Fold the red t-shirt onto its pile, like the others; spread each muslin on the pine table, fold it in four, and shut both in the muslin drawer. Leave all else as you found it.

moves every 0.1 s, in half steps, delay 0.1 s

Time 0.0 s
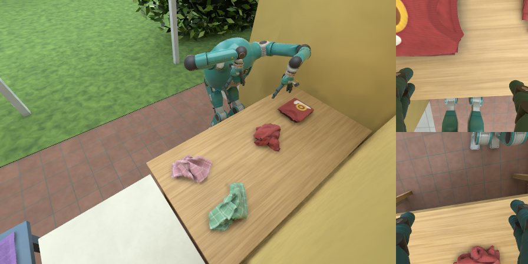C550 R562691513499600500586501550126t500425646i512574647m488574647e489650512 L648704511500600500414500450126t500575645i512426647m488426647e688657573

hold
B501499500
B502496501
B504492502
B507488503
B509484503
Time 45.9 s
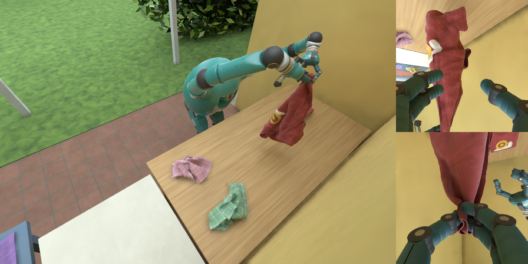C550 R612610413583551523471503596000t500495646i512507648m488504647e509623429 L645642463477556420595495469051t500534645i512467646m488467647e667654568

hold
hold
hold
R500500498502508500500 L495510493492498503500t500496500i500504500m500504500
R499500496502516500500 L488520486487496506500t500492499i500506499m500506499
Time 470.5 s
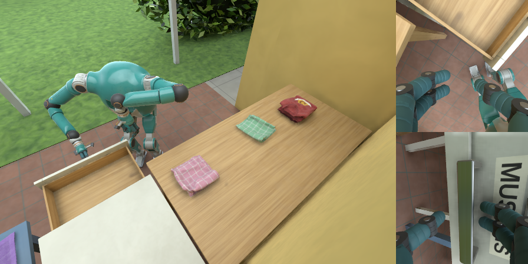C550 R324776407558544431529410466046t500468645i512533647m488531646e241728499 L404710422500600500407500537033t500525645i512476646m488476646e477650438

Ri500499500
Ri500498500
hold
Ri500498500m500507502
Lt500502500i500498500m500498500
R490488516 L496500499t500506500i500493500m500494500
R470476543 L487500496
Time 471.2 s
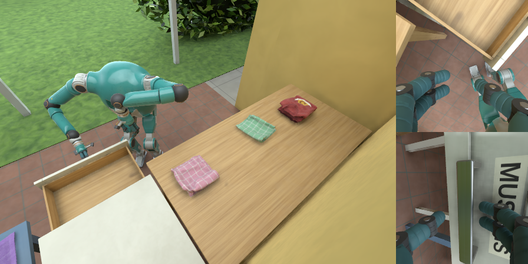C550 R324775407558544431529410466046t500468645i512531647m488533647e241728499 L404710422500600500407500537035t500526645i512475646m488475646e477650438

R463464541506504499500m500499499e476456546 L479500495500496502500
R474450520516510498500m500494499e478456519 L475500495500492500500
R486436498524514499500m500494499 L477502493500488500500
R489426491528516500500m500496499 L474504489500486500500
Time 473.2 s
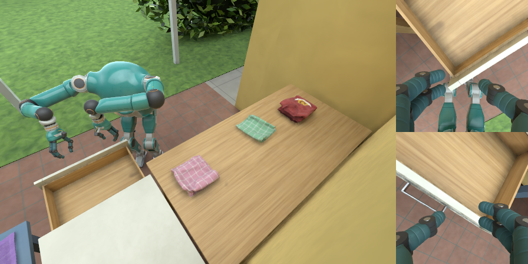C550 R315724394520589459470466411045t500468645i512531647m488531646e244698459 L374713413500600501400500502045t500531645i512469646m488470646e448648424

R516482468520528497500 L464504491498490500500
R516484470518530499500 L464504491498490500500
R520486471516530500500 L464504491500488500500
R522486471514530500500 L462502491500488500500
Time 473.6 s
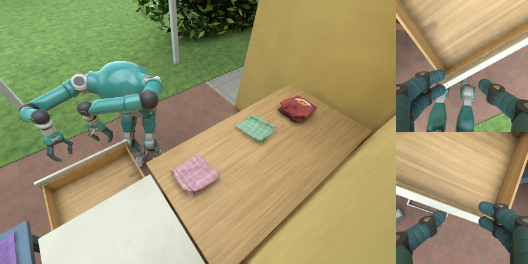C550 R319721387514594469451480416045t500468645i512531647m488531646e253695447 L366714411500600500400500495045t500531645i512469646m488470646e440649422

R524488470514530500500e541472458 L462502491500488500500
R526488470514530500500e541458460 L462504489500486502500
R528488470514530500500e543458462 L460504489500486502500
R530490472514530500500e547462463 L460504489500488500500
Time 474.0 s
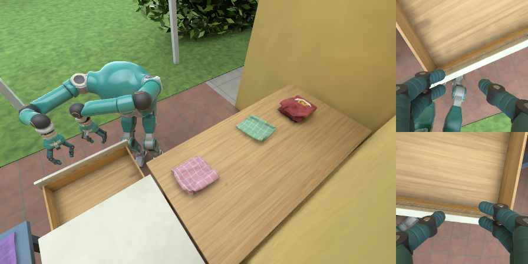C550 R323718382508597476435487425045t500468645i512531647m488531646e263690437 L359714409500600501401500486045t500531645i512469646m488470646e432649421

R532490471514530500500e552462465 L458502490500488500500
R534490471516530500500e556460466 L458502490498486500500
R536492469516530500500e560464467 L458504490498486500500
R538494470514530500500e561466471 L458504488500488500500
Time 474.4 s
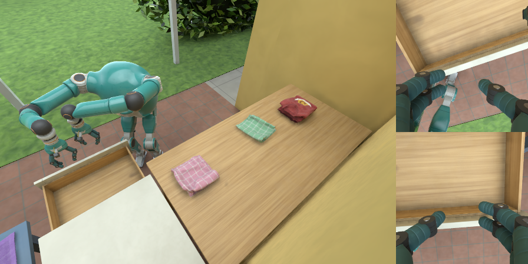C550 R331716375503599488418496443045t500468645i512531647m488531646e274681430 L349715406500600500403500475045t500531645i512469646m488470646e423650421

R540496470514530500500e567472473 L456502488500488500500
R540496470514530500500e569476476 L454502488500486500500
R531498477510522501500e554482484 L467502493500490502500
R515500490504510501500 L485502496
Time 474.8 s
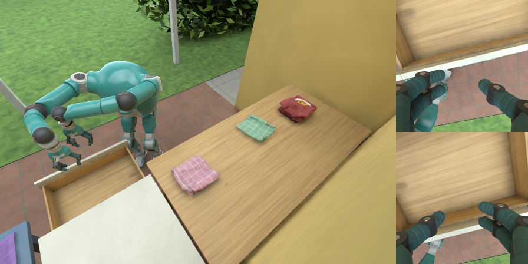C550 R340715369501600499407500463045t500468645i512531647m488531646e289675424 L339716403500600501406501466045t500531645i512469646m488470646e412652422

L498500498498500500500
hold
hold
hold
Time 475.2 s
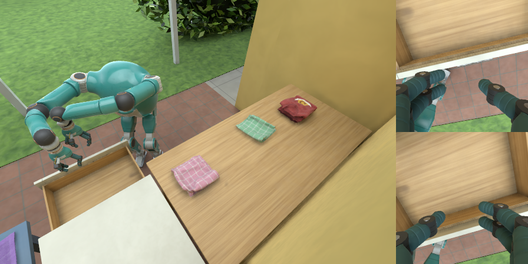C550 R341715369500600500406500465045t500468645i512531647m488531646e292674423 L339716403500600500406500465045t500531645i512469646m488470646e410652422

hold
R498500502
hold
R498500500
hold
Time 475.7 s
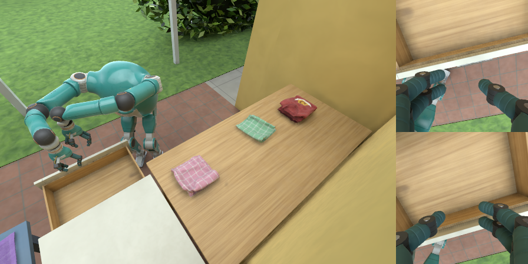C550 R340715369500600500406500465045t500468645i512531647m488531646e292674423 L339716403500600500406500465045t500531645i512469646m488470646e410652422

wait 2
B503503505
B507508514
B512514523
B517520532
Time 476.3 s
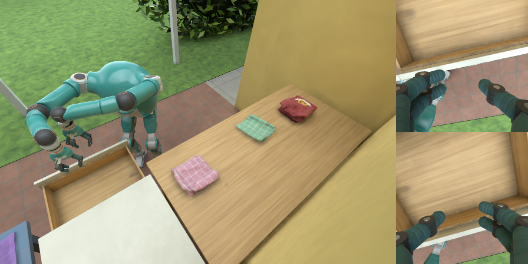C550 R344715367500600500407500463045t500468645i512531647m488531646e295674420 L342715401500600500407500464045t500531645i512469646m488470646e413652422

B521525539
B523529546
B526532551
B528535556
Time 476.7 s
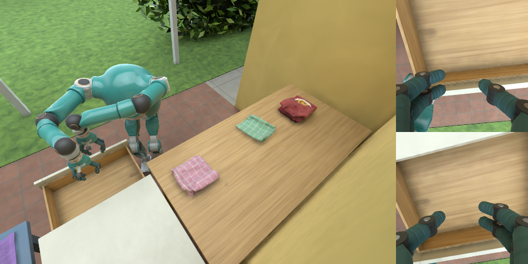C550 R372715356500600500412500453045t500468645i512531647m488531646e317674404 L366716390500600500412500453045t500531645i512469646m488470646e434652418

B529537558
B530539560
B530538560
B529537559
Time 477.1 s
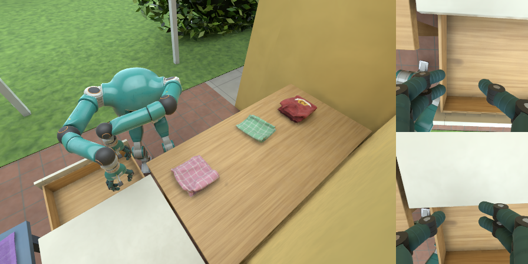C550 R417715346500600500421500438045t500468645i512531647m488531646e354674383 L405716378500600500421500439045t500531645i512469646m488470646e468652418

B528535556
B526532551
B523529546
B520525540
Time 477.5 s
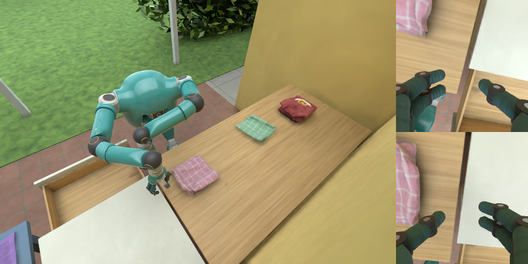C550 R462715343500600500433500426045t500468645i512531647m488531646e394674370 L445716373499600500433500426045t500531645i512469646m488470646e499652423

B516520532
B512514524
B508509515
R496498501
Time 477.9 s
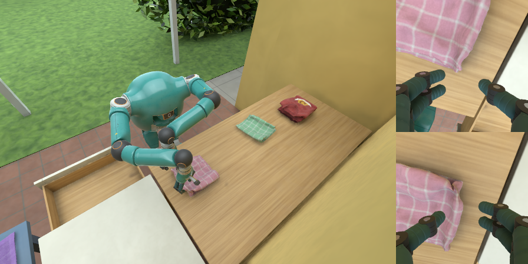C550 R488715346500600500441500419045t500468645i512531647m488531646e418674365 L469716374499600500440500420045t500531645i512469646m488470646e517652429

hold
hold
hold
hold
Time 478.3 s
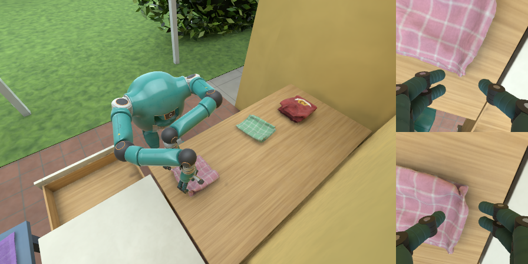C550 R490715346500600500442500419045t500468645i512531647m488531646e420674365 L470716374500600500441500419045t500531645i512469646m488470646e519652430

hold
hold
hold
R502514500 L502514500
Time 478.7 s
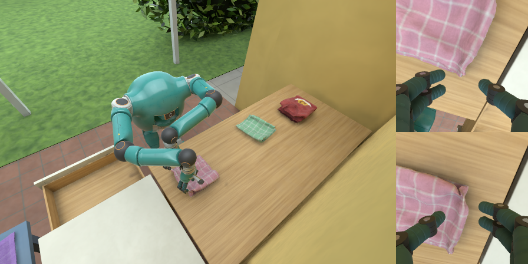C550 R490715346500600500442500419045t500468645i512531647m488531646e420674365 L470716374500600500441500419045t500531645i512469646m488470646e519652430

R506528501 L502528498
R506536501 L502534498
R506534501 L502532498
R504534501 L502532500
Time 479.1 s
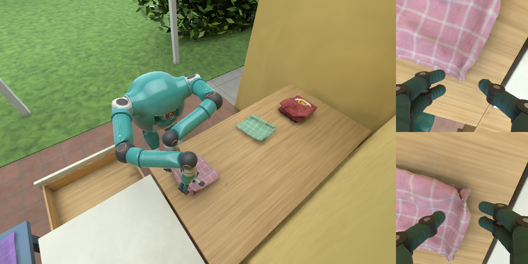C550 R491721346500600500442500419045t500468645i512531647m488531646e420676365 L471721373500600500441500419045t500531645i512469646m488470646e520654429

R504534499 L502532500
R502532500 L500532498
R500534500 L500534498
R500534500 L500534500
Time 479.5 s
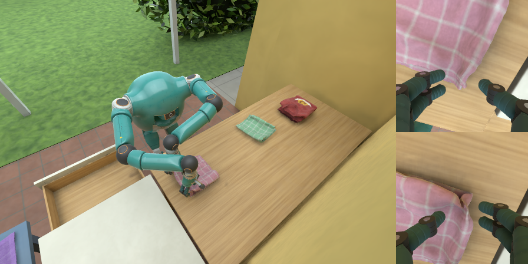C550 R492728347500600500442500419045t500468645i512531647m488531646e420680364 L471728373500600500441500419045t500531645i512469646m488470646e520658428

R500532500 L500534500
R500532500 L500532500
R500532500 L500530500
R500520500 L500520500
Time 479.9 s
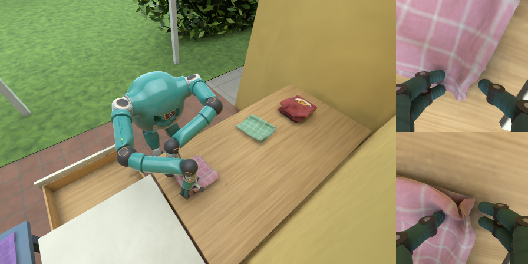C550 R492735347500600500442500419045t500468645i512531647m488531646e420684364 L471735373500600500441500419045t500531645i512469646m488470646e520662427

hold
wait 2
L500500500
R500502500 L500502500
R500504500 L500504500
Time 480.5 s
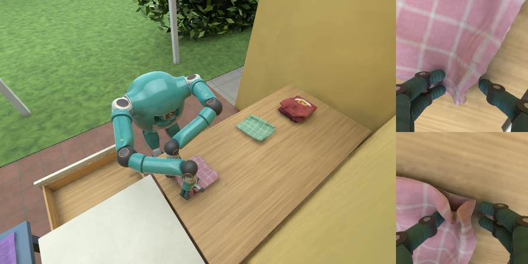C550 R492737347500600500442500419045t500468645i512531647m488531646e420685364 L471737373500600500441500419045t500531645i512469646m488470646e520663427

R500504500 L500504500
R500504500 L500504500
R500504500 L500504500
R500504500
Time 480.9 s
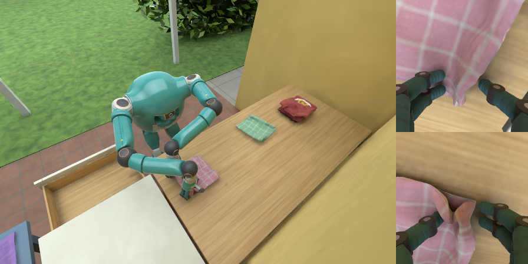C550 R492738347500600500442500419045t500468645i512531647m488531646e420685364 L471738373500600500441500419045t500531645i512469646m488470646e520664427

R500504500 Li500500501
R500504500
Lm500499501
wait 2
Rt500504501i500495500m500495500 Lt500496500i500505500m500505500
hold
Rt500504500i500494500m500495500 Lt500496500i500505500m500505500
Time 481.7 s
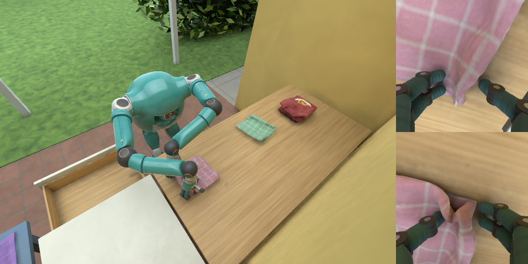C550 R492738347501600500442500419043t500469645i512530647m488530647e419686364 L471738373500600500441500419043t500531645i512470647m488471647e520664427

Rt500506500i500494500m500495500 Lt500496500i500505500m500505500
Ri500494500m500495500 Lt500496500i500505500m500505500
Rt500505500i500494500m500495500 Lt500496500i500505500m500505500
Rt500506500i500494500m500495500 Lt500496500i500505500m500505500
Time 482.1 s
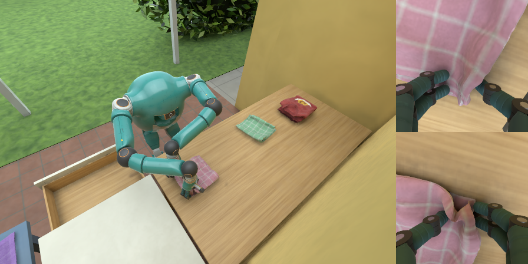C550 R492738347501600500442501419033t500473646i512523647m488524646e420686364 L471738373500600500441500419034t500526645i512475647m488476647e520664427

Ri500494500m500495500 Lt500496500i500505500m500505500
Rt500506500i500494500m500495500 Lt500496500i500505500m500505500
Rt500506500i500494500m500495500 Lt500496500i500505500m500505500
Rt500506499i500494499m500495500 Lt500496500i500504500m500505500
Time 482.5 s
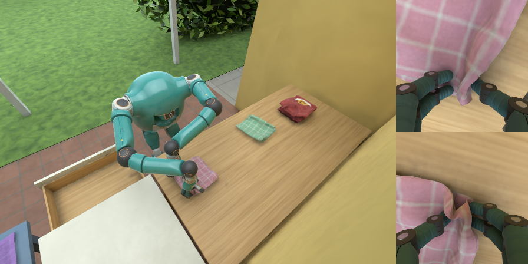C550 R492738347501600500442501419021t500479646i512516647m488518647e420686364 L471738373500600500441500419022t500521645i512481646m488482646e520664427

Rt500506499i500493499m500495500 Lt500496500i500505500m500505500
Rt500506500i500494500m500495500 Lt500496500m500505500
Ri500494500m500494500 Lt500496500i500505500m500505500
Rt500500499i500494500m500494500 Lt500496500i500505500m500505500
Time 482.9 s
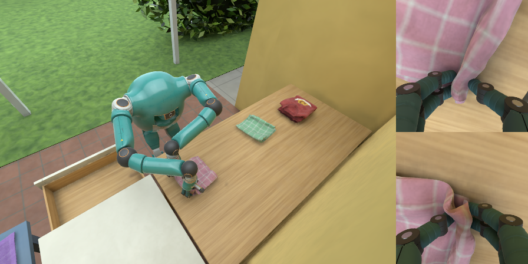C550 R492738347501600500442500419011t500484646i512511647m488513647e419686364 L471738373500600500441500419014t500516645i512485646m488486647e520664427

Rt500500499i500492499m500493499 Lt500495500i500505500m500505500
Ri500492499m500493499 Lt500495500i500505500m500506500
R500506498t500501500i500493499m500493499 Lt500494500i500505500m500506500
Rt500501500m500493499 Lt500499499i500506499m500506499
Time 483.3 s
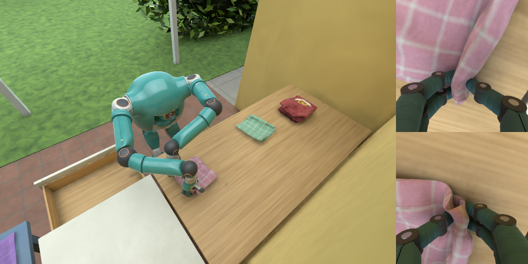C550 R492738347501600500442500419008t500483646i512506648m488509647e419686364 L471738373500600500441500419008t500514646i512488647m488490647e520664427

Rm500493499 L502506500t500499499i500506499m500507499
Rt500509497i500492497m500493497 Li500506500m500507499
Rt500517494i500487494m500488494 Li500505500m500506499
Rt500522490i500483491m500484491 Li500506500m500502499
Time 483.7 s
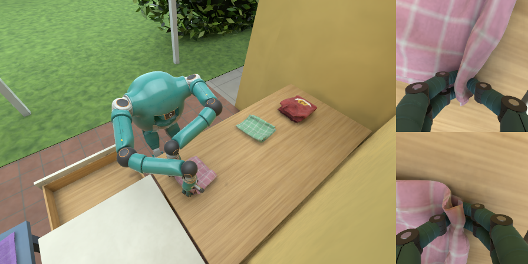C550 R492738347501600500442500419005t500482646i512503648m488505648e419686364 L471737373500600500441500419004t500515646i512493647m488495647e520663427

Lt500493498i500504498m500505498
Lt500486494i500509495m500510495
Lt500479490i500514492m500515492
Lt500478489i500515492m500516492
hold
